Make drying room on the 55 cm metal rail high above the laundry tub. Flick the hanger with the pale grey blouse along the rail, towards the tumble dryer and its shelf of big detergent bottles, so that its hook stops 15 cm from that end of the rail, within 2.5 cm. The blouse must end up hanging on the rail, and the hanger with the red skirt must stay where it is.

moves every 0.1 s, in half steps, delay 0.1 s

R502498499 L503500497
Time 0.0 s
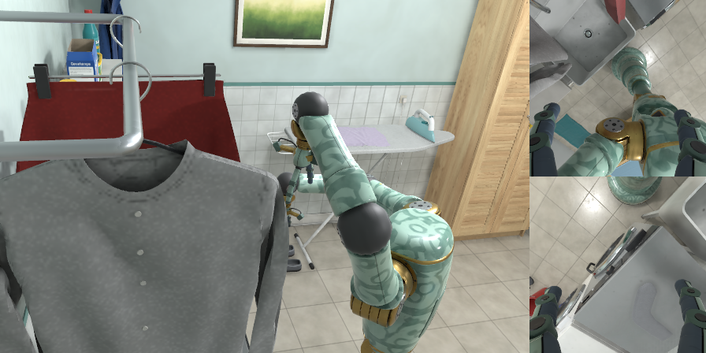C529 R533720562500600500449500414083t500451596i500549597e594683575 L531626466500600500550500586083t500550596i500451597e553612414

R503494497 L503494497
R503482497e496498495 L503482497e497482503
R502464499e497488493 L503466497e497464503
R502452499e497476493 L503452497e498454504
R503444497e495470494 L502444499e499454508
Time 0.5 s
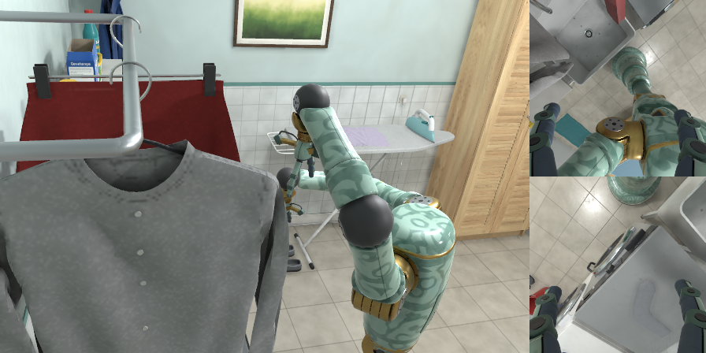C529 R533715562500600500450500414083t500450596i500549597e594682574 L531620466500600500550500586083t500550596i500451597e553608414

R503448497e495468494 L503448500e499454508
R502454499e496468495 L503456500e498456504
R503458500e496468495 L503458497e497458503
R502460499e496470495 L502460496e496460501
R503462497e496472495 L503464497e497460500
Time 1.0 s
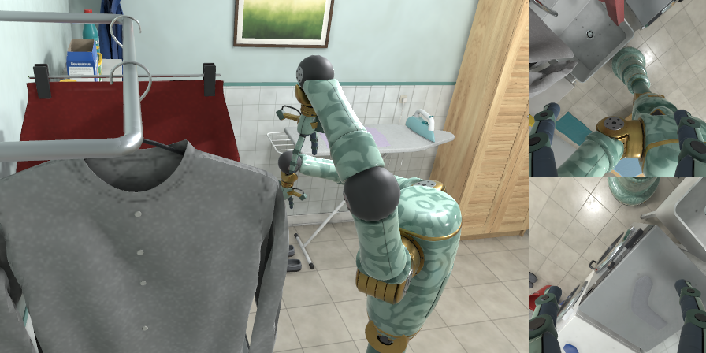C529 R533702562500600500449500414083t500450596i500549597e594673573 L531608466500600500551500586083t500550596i500451597e553596415

R503472497e498478494 L503474497e496464495
Re498492494 L503486497
hold
hold
hold
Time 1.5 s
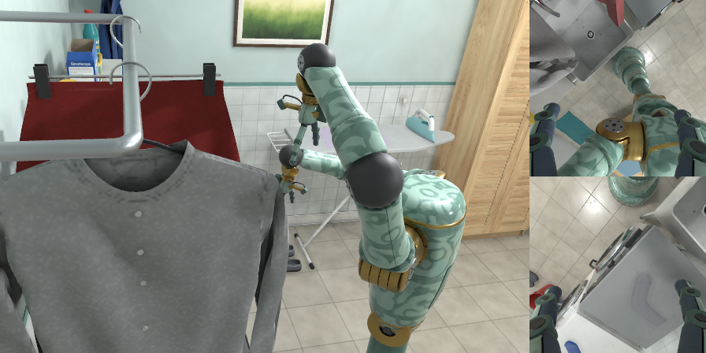C529 R533698562500600500450500414083t500450596i500549597e594669572 L531603466500600500550500586083t500550596i500451597e553589414

hold
hold
hold
hold
hold
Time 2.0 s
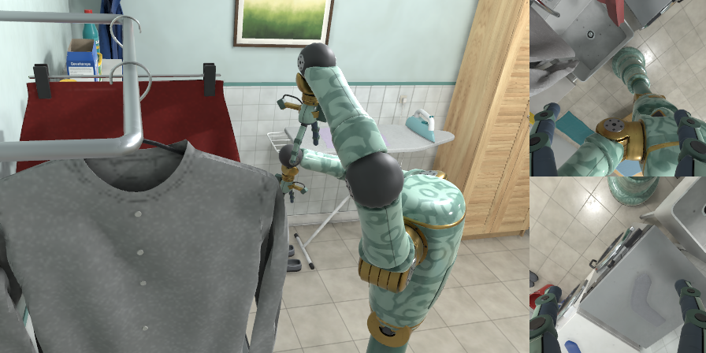C529 R533698562500600500449500414083t500450596i500549597e594669572 L531603466500600500551500586083t500550596i500451597e553589414

hold
hold
L499492493501498507500
L493484485504498515500
L486474473506496523500
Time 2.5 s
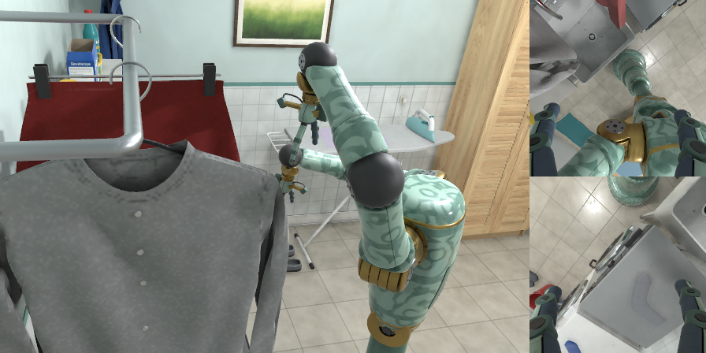C529 R533698562500600500449500414083t500450596i500549597e594669572 L530602465497600500550501587083t500550596i500451597e553589414

L480466462507494531500
L477462456508494535500
L478460454507494538500
L478458451507494538500
L477458449508494535500
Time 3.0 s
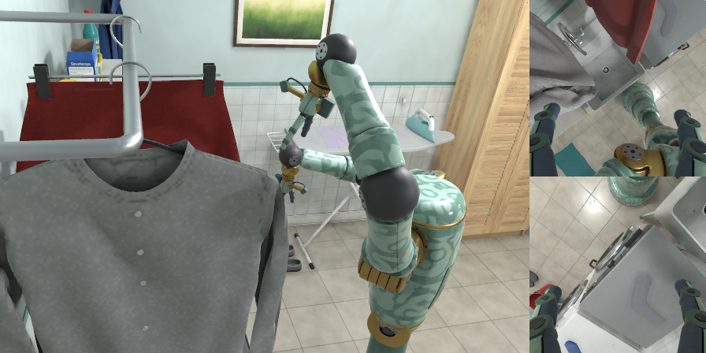C529 R533697562500600500449500414083t500450596i500549597e594669572 L523593455467594506544509589083t500550596i500451597e557591407

L476458445508494535500
L475456443508494535500
L475456441509494536500
L475458438509492536500
L475460435511492535500
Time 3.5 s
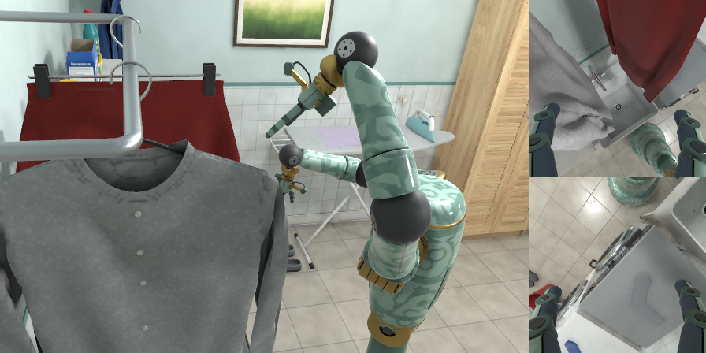C529 R533697562500600500449500414083t500450596i500549597e593669572 L515581440438578511534515593083t500550596i500451597e561595400

L474460436509492534500
L473462435508492535500
L473462435509492536500
L471464433509492536500
L471468433509492534500
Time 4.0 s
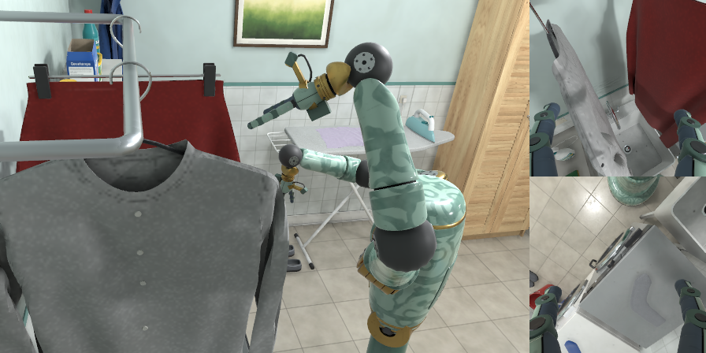C529 R533697562500600500449500414083t500450596i500549597e593669572 L506571423415552511522516596083t500550596i500451597e562601392

L470472432509492534500
L469474433511492535500e480538475
L467478434509492536500
L465482435509490534500
L464488437509490534500
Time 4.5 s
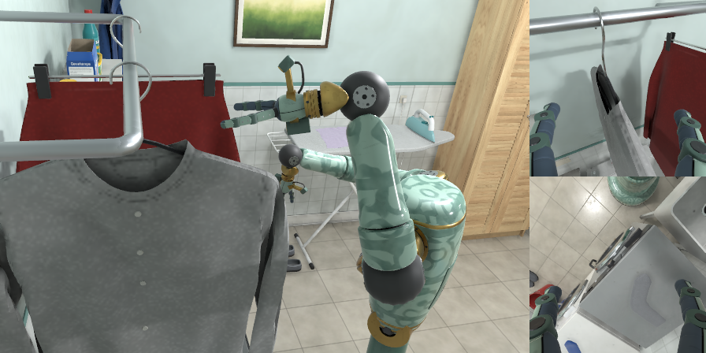C529 R533697562500600500449500414083t500450596i500549597e593669572 L497563404403522507510512599083t500550596i500451597e558611385

L465492438511490535500
L462500441509490536500
L459508443509488534500
L456516449508488532500
L458522454508490532500
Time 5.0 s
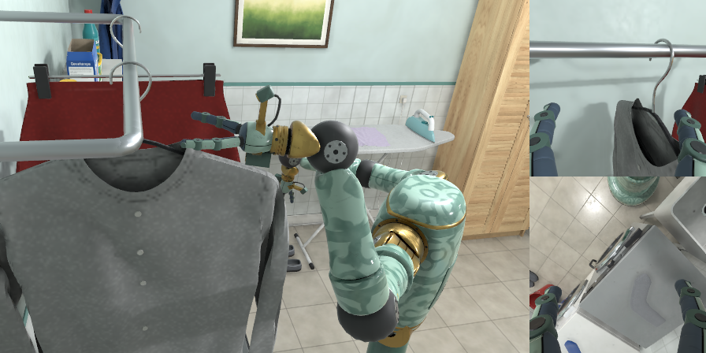C529 R533697561500600500449500414083t500450596i500549597e593669572 L485563388400490498497505600083t500550596i500451597e551624381

L469520468506492523500
L480516482504494512500
L495506494502498506500
hold
L506498501
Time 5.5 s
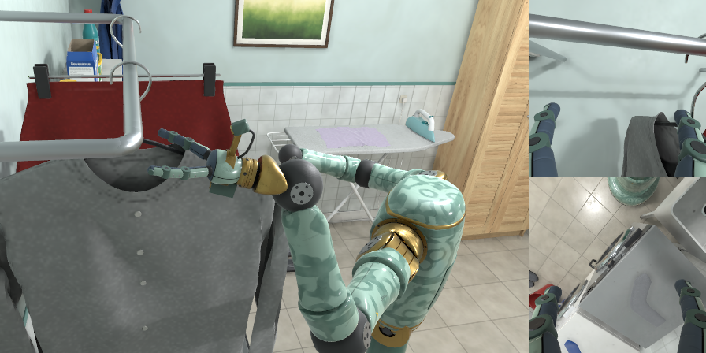C529 R532697561500600500449500414083t500450596i500549597e594669572 L478567381403476492492500600083t500550596i500451597e543636381

hold
hold
hold
L508496501
L510496502
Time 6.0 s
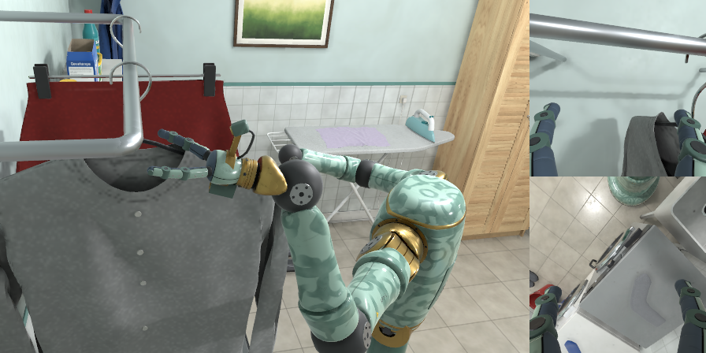C529 R532697561500600500449500414083t500450596i500549597e593669572 L478567381403476492492500600083t500550596i500451597e543636381

L510496502
L507498502
hold
hold
L501498502
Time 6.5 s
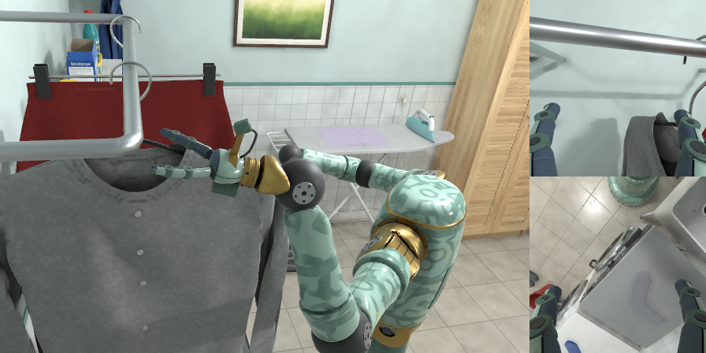C529 R533697561500600500449500414083t500450596i500549597e593669572 L478567381403476492492500600083t500550596i500451597e543636381

L494498502500498500500
L477498503500496497500
L459496507499494493500
L443496518500492490500
L437496530501490489500
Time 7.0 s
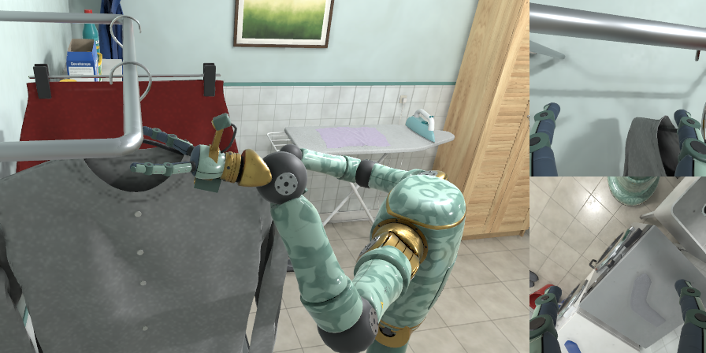C529 R533697561500600500449500414083t500450596i500549597e593669572 L471567382403480489489500599083t500550596i500451597e545631381

L452496549501492492500e494444528
L472496564501494494500e490460526
L484498575
L486498581
L485498589500500500500
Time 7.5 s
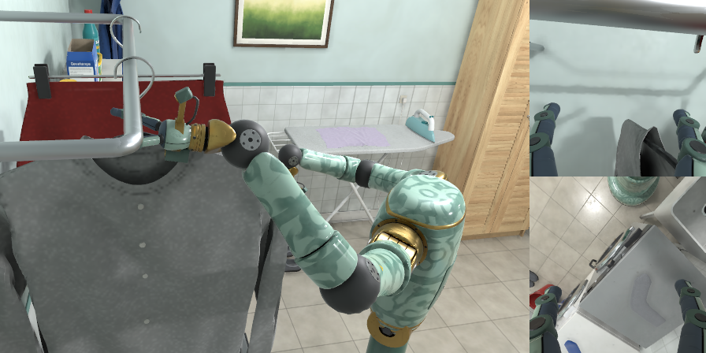C529 R532697561500600500449500414083t500450596i500549597e593669572 L459567398402486483483500599083t500549597i500451597e544618387

L482496595
L481498598
L482498592t500502499
L487498575
L491498556
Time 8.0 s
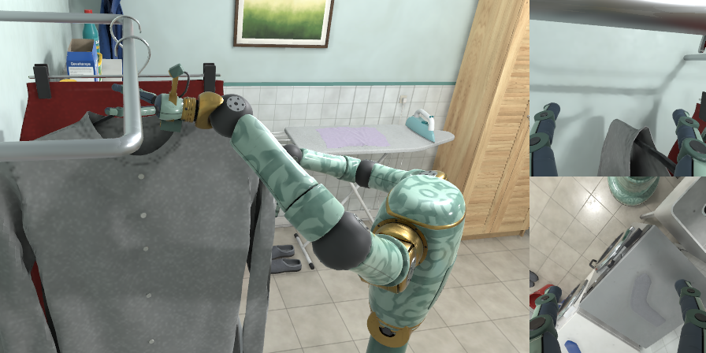C529 R532697562500600500449500414083t500450596i500549597e594669572 L453567422402486483483500599083t500549597i500451597e541607398

L498498535
L503498516
L507496502t500502499
L514498491
L535498479
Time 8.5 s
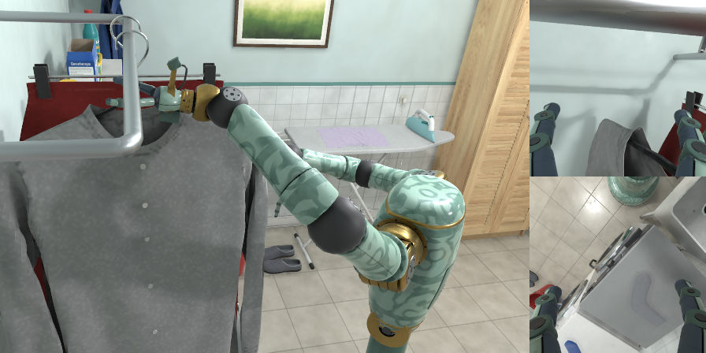C529 R533697561500600500449500414083t500450596i500549597e594669572 L452567428402486484483500599083t500550596i500451597e539604403

L558498470t500499500
L582498474e526526453
L597498483t500499501e527528454
L593498494e526522466
L578500501
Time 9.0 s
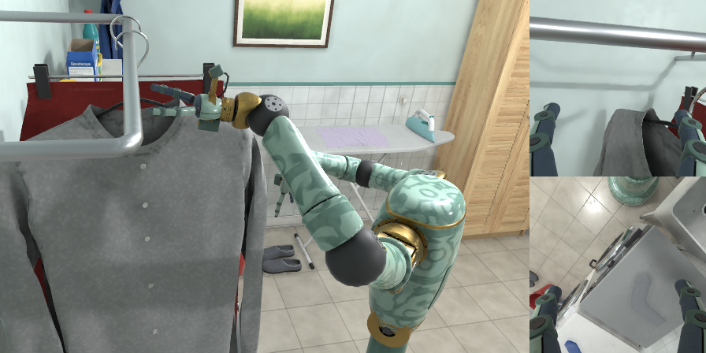C529 R533697561500600500449500414083t500450596i500549597e594669572 L470567422402485484483500599083t500550596i500451597e546609392

L549500504
L525498503
L511498501
L507498499
hold
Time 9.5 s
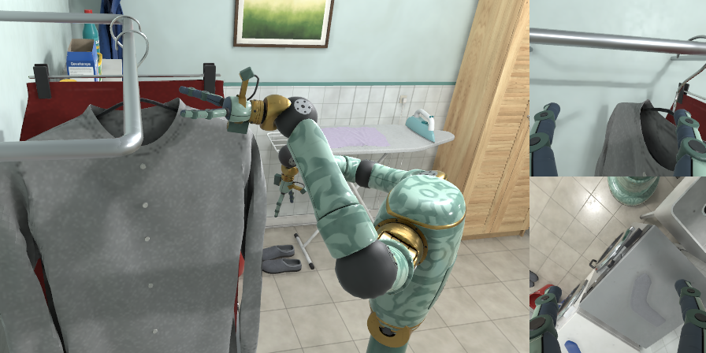C529 R532697562500600500450500414083t500450596i500549597e593669572 L479567423402486483483500599083t500550597i500451597e549612389

hold
hold
hold
hold
hold
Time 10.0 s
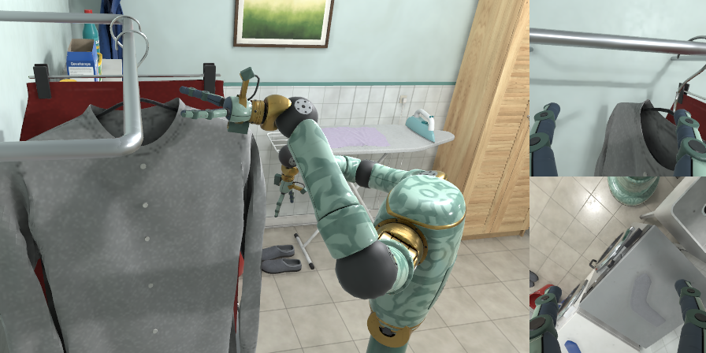C529 R533697562500600500449500414083t500450596i500549597e593669572 L479567423402486483483500599083t500550597i500451597e549612388

hold
hold
hold
hold
hold
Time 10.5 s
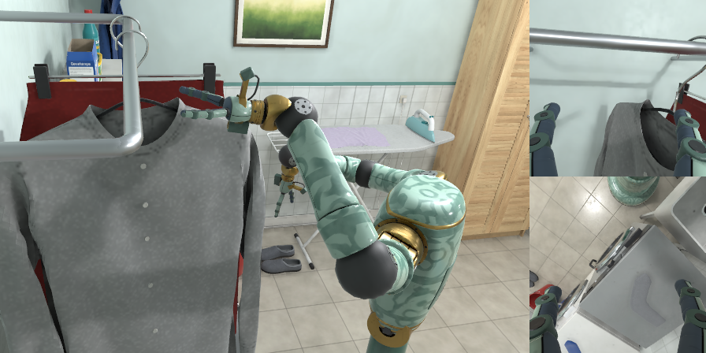C529 R533697562500600500449500414083t500450596i500549597e593669572 L479567423402486483483500599083t500550597i500451597e549612388

hold
hold
hold
hold
hold
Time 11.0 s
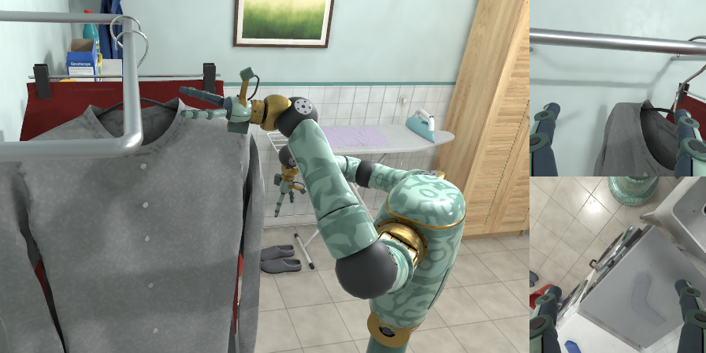C529 R533697562500600500449500414083t500450596i500549597e593669572 L479567423402486483483500599083t500550597i500451597e549612388

done
